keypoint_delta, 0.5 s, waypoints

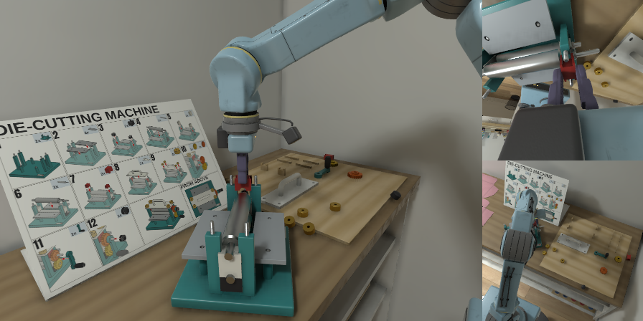R -2 193 485, 0 100 1, 12 -1 99, 19. Base. Camera 336, -1 32 95, 100 3 0

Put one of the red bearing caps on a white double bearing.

R500511500501500505500500494 B500500500
